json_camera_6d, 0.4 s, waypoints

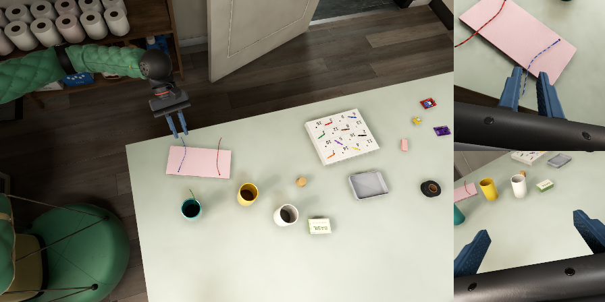R 64 411 446, 39 -57 73, 91 36 -21, 110. L -145 -58 795, 25 87 41, -92 35 -19, 21. Camera 778, 5 -37 -93
{"right": {"position": [0.064, 0.411, 0.446], "rotation": [0.144, -0.743, -0.654, 0.911, 0.358, -0.205], "gripper": 0.110}, "left": {"position": [-0.145, -0.058, 0.795], "rotation": [0.311, 0.333, -0.890, -0.917, 0.352, -0.189], "gripper": 0.021}}

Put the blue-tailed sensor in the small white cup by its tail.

{"right": {"position": [0.064, 0.410, 0.446], "rotation": [0.143, -0.743, -0.654, 0.911, 0.357, -0.207], "gripper": 0.110}, "left": {"position": [-0.144, -0.038, 0.828], "rotation": [0.323, 0.327, -0.888, -0.910, 0.364, -0.197], "gripper": 0.021}}
